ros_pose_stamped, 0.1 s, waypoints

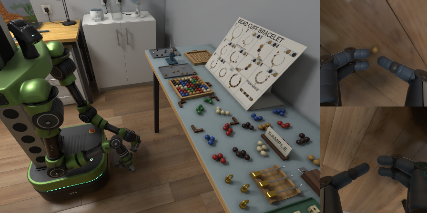R 377 -246 224, 0 1 -100, -58 82 0, 13, tips 0 -16 129, 12 14 130, -12 14 130. L 465 64 20, -2 -2 -100, 71 70 -2, 12, tips 0 15 129, 12 -14 131, -12 -14 130. Base. Camera 398 -950 1308, 20 75 -63, 97 -26 0
right_pose: {position: {x: 0.3773, y: -0.2462, z: 0.2237}, orientation: {x: -0.302, y: 0.953, z: 0.003, w: 0.001}}
right_gripper: {position: 0.0126}
right_thumb: {thumb_x: 0.0000, thumb_y: -0.0155, thumb_z: 0.1292}
right_index: {index_x: 0.0115, index_y: 0.0142, index_z: 0.1304}
right_middle: {middle_x: -0.0115, middle_y: 0.0142, middle_z: 0.1304}
left_pose: {position: {x: 0.4645, y: 0.0639, z: 0.0204}, orientation: {x: -0.385, y: -0.923, z: 0.010, w: 0.004}}
left_gripper: {position: 0.0123}
left_thumb: {thumb_x: 0.0000, thumb_y: 0.0152, thumb_z: 0.1292}
left_index: {index_x: 0.0115, index_y: -0.0143, index_z: 0.1308}
left_middle: {middle_x: -0.0115, middle_y: -0.0142, middle_z: 0.1305}
base: {forward: 0.0000, left: 0.0000, turn_left: 0.000}

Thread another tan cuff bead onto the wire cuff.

right_pose: {position: {x: 0.3773, y: -0.2463, z: 0.2234}, orientation: {x: -0.301, y: 0.954, z: 0.004, w: 0.003}}
right_gripper: {position: 0.0121}
right_thumb: {thumb_x: 0.0000, thumb_y: -0.0158, thumb_z: 0.1293}
right_index: {index_x: 0.0115, index_y: 0.0144, index_z: 0.1302}
right_middle: {middle_x: -0.0115, middle_y: 0.0144, middle_z: 0.1302}
left_pose: {position: {x: 0.4644, y: 0.0643, z: 0.0192}, orientation: {x: -0.385, y: -0.923, z: 0.010, w: 0.004}}
left_thumb: {thumb_x: 0.0000, thumb_y: 0.0149, thumb_z: 0.1291}
left_index: {index_x: 0.0115, index_y: -0.0144, index_z: 0.1307}
left_middle: {middle_x: -0.0115, middle_y: -0.0143, middle_z: 0.1304}
base: {forward: 0.0003, left: 0.0000, turn_left: 0.000}
